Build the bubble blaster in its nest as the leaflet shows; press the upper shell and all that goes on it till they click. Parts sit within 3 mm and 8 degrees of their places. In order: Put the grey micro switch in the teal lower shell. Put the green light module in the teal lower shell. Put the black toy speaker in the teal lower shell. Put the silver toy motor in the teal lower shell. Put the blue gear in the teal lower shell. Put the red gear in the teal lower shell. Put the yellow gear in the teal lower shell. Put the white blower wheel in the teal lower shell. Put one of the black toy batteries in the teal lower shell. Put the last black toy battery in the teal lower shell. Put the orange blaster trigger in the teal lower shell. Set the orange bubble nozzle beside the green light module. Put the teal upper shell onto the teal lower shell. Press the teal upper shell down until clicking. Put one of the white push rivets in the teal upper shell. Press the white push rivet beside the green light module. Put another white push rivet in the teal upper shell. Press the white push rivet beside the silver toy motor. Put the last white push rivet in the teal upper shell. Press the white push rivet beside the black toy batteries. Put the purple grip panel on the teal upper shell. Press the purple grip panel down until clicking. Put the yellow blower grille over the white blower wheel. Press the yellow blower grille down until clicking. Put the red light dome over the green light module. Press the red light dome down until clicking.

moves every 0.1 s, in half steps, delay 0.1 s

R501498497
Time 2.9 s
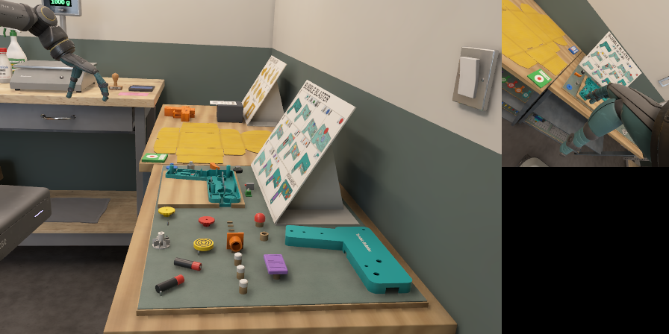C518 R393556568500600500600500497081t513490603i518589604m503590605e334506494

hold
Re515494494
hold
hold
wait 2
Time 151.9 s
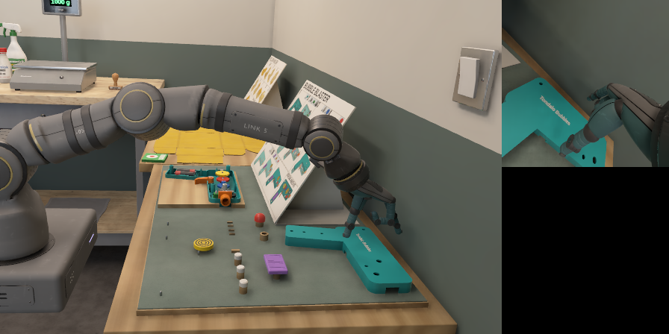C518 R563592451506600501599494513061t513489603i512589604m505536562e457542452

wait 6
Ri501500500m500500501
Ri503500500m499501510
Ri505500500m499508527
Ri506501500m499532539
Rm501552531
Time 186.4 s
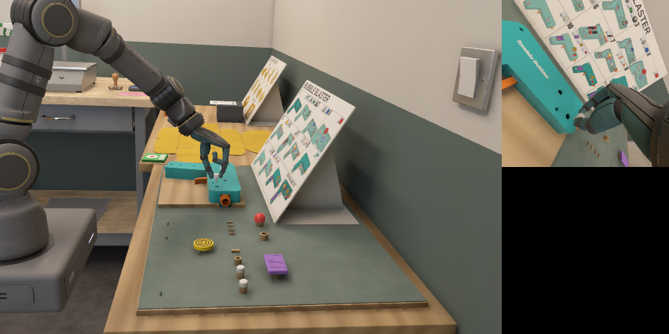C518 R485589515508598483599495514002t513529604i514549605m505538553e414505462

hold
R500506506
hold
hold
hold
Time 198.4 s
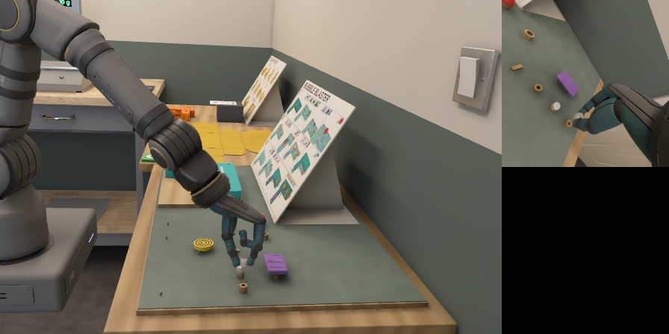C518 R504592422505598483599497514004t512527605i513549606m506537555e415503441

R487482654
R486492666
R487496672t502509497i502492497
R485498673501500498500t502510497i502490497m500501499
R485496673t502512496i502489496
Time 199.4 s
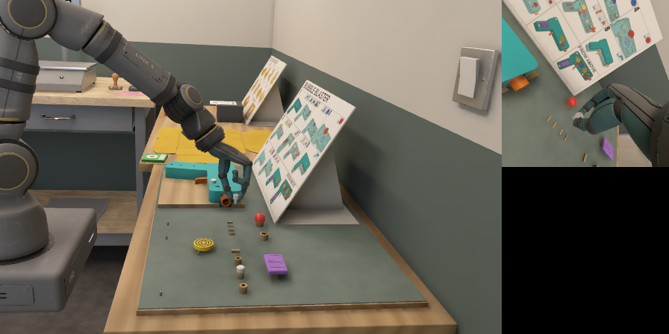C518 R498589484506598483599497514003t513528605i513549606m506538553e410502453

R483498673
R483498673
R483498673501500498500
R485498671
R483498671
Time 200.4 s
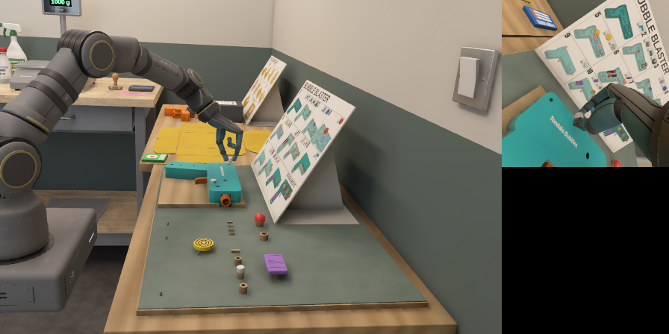C518 R492588550507598483599495514003t513528604i513549606m506538553e423521485

R495522553
hold
R500504508501500498500t501510497i502490496
R500500502t501506499i501493498
Rm500500501
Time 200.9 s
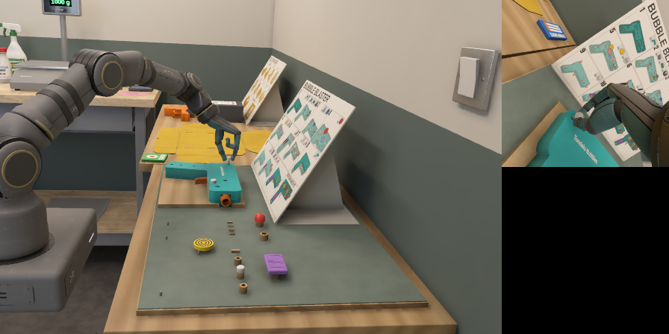C518 R490592559507598483599495514003t513528604i513549606m506538553e424531493

Rt501507498
hold
hold
hold
hold
hold
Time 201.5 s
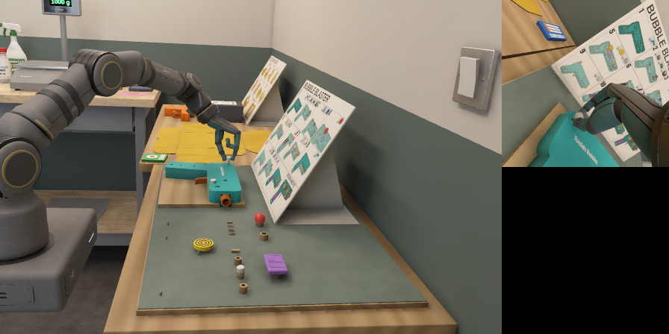C518 R491592559508598483599494514004t513528605i513550606m506538554e424531493

R501498498
hold
hold
hold
R501498498
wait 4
R500500498
R499504496500500502500
R500508498
R501510498
R501510498
R501508498
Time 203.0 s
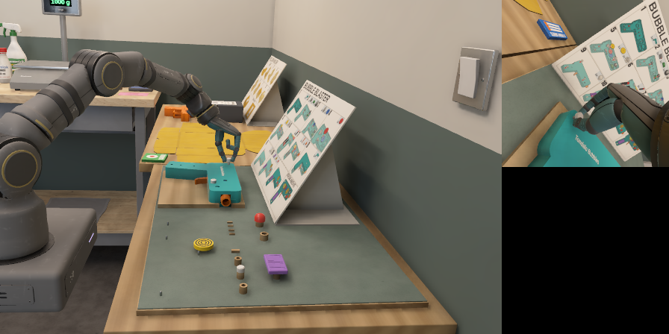C518 R491593559507598484599495514004t513528605i513550606m506538554e424531493

hold
hold
hold
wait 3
R500500498t501504499i501496499
R500502498t500499500i500499500
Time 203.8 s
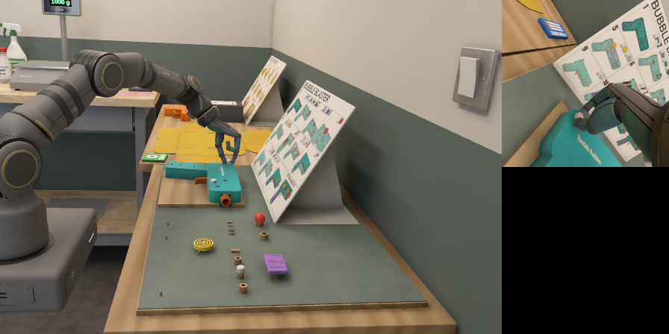C518 R491594559507598484599495514004t513528605i513550606m506538554e424532493

Ri500501500
Rt500499500i500502500
R500500498t500498500i500502500
R501498498t500497500i499503500
R506488500t500494500i499505499m500500502
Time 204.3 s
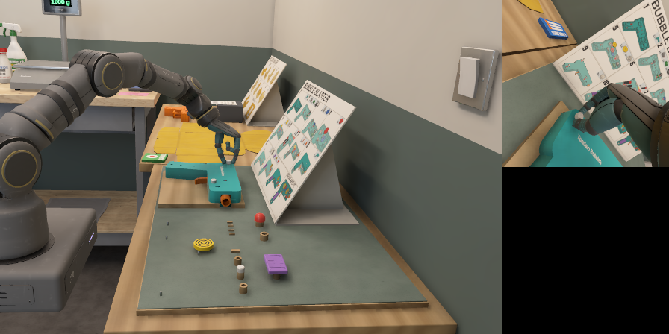C518 R490594559507598484599495514006t513526605i513552606m506538554e424531493

R515478500499500502500t500494500i500503499m500498504
R523480502499500504500t500497500m500498504
R525490502t500501500m500500502
R521508501m499500502
R512520499500500502500
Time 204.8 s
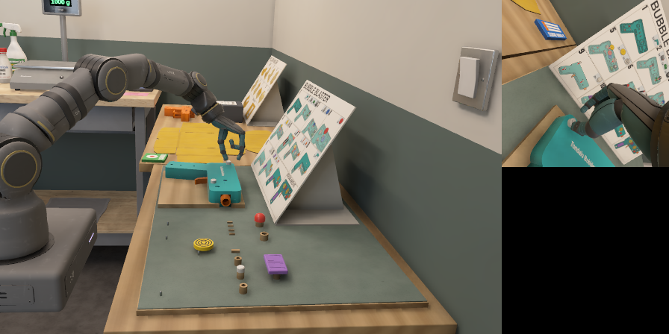C518 R493592560505598483599497514012t513522605i513556605m506536558e426534494

R506530499m500500502
R504538499m500500502
R504538499t502503500m500500502
R503536497m500500502
Rt504504500
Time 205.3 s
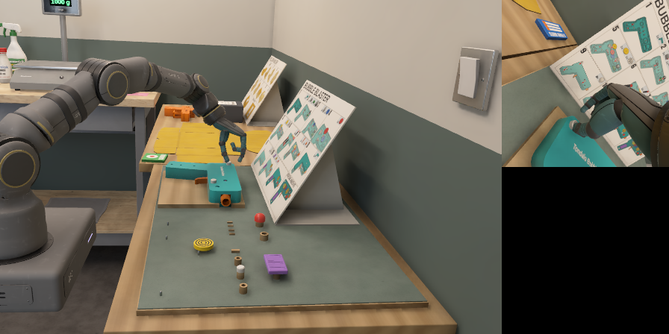C518 R494593560505599484599497514012t510521604i513556605m505536561e427536494

Rm500501502
Rt506503500
Rt506503501
R507530496t507503501
R507510496
R507488494t508501501i500502500
R507474480500502498500
R507464461500504498500t507502501
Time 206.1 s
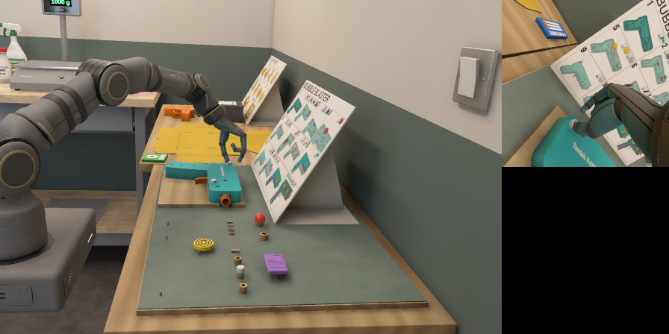C518 R494593560504599483599499514013t512522604i513556605m505537563e428536494

R507466422500508498500
R508476383500512498500t498499500
R509488354500516500500t495498499
R509494339500518500500
R508498335500520500500
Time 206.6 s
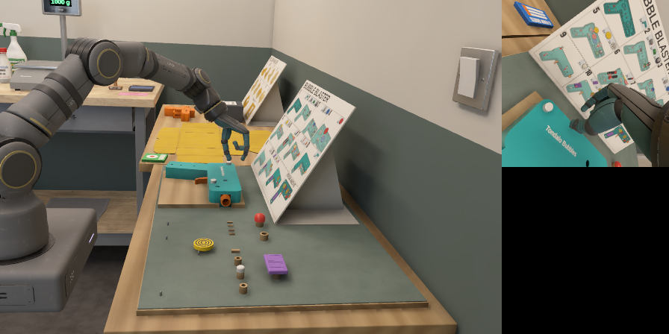C518 R496588545504598483600497508013t516522605i513558605m505537563e425523485

R508500335500520500500
R508500335500520500500
R508500335499520502500
R510500333499520502500
R508500335499520502500
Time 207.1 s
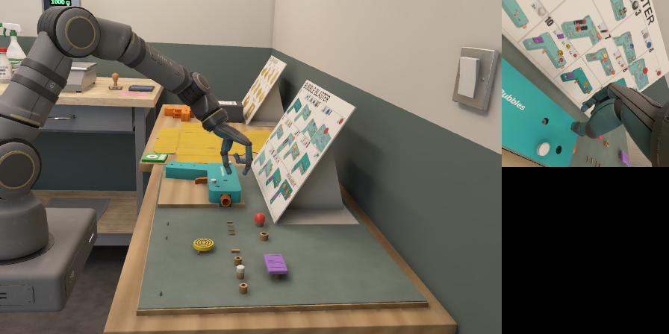C518 R498588515502599483600497496014t513521604i513558605m505537563e419510470

R508500335500518500500
R508500335500518500500
R508500335500518500500
R511500337498520500500
R511500337498520500500
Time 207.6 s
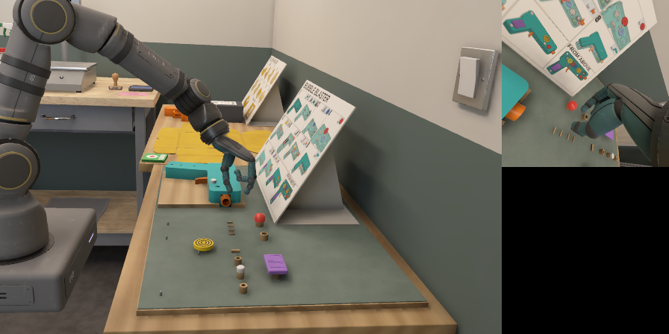C518 R499588483500599483599497484014t513521604i513558605m505537563e414504458

R511500337500520500500
R509498337500518500500
R509498337500518500500
R509498339500518500500
R509502345498518500500
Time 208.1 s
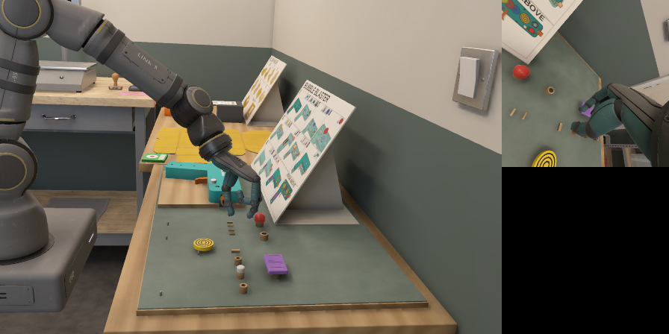C518 R502587452498599483596497471014t513521604i513558605m505537563e411502450

R508514376500514500500
R505524412498510500500
R502524450500506500500
hold
hold
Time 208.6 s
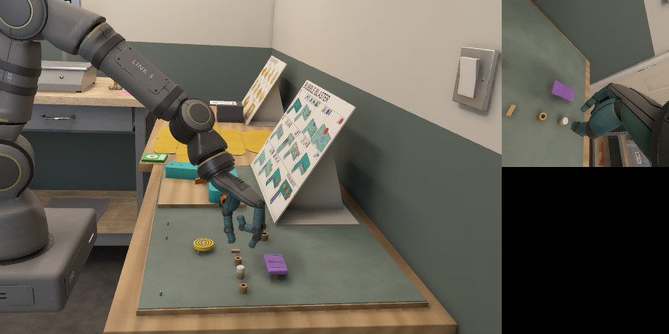C518 R503590430496598483593498463014t513521604i513558605m505537563e413503448

R501502498
hold
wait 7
R500502500
hold
hold
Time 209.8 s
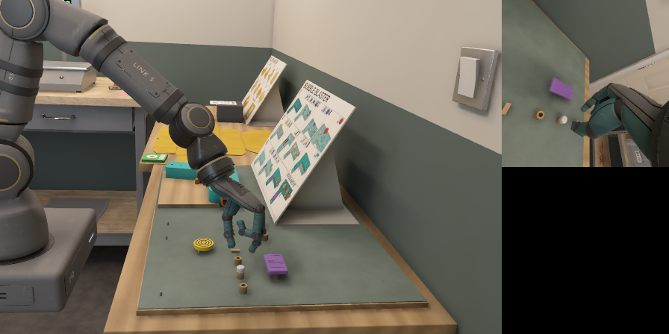C518 R503591429496599483593497462014t513521604i513558605m505537563e414503448

hold
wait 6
R502518501
R502536501
R500550502
R500550502
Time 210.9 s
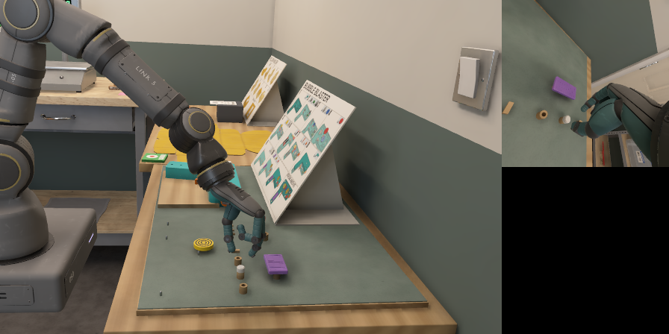C518 R503594429496598483593497463014t513521604i513558605m505537563e415503449

R500542500
R500532500t500502500i500498500
R500520500t500505500i500496500
R500512500i500496500
Rt500504500i500495500
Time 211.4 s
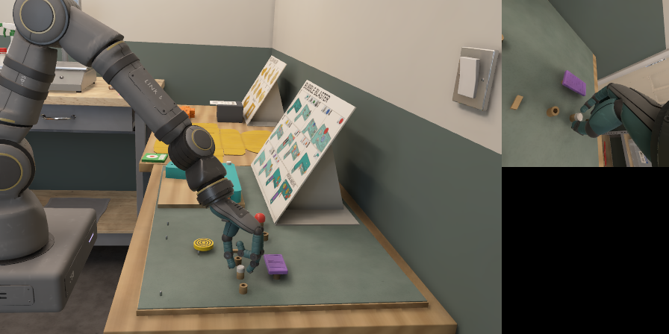C518 R503601430496598483593498463010t513524604i513555605m505537563e420505452

Rt500504500i500495500
Ri500495500
Rt499504500i500495500
Rt500503499i501496499m500500499
Rt500508498i501492497m500500497
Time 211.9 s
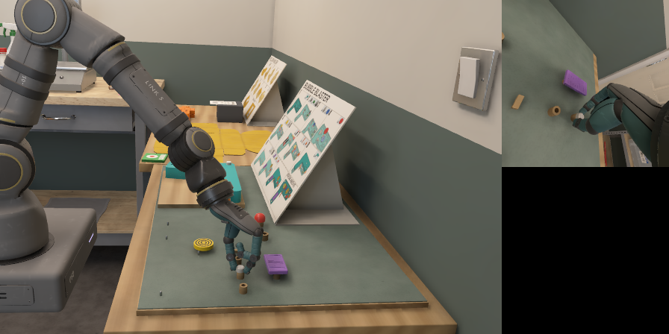C518 R503602430496599483593497463004t513527605i513551606m505537563e420505452

Rt501512496i502487495
Rt501512495m500500497
R501496498t501514495i502487495m500500497
R500478498
R500456502t501513496m500500497
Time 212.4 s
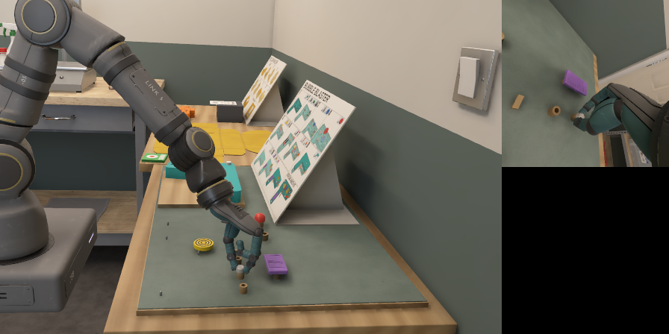C518 R503602430496598483593497463002t513529604i513549605m505537558e420505452

R494434516
R486426536500498500500
R471440573m500500498
R457462608500496500500
R447482633500494500500
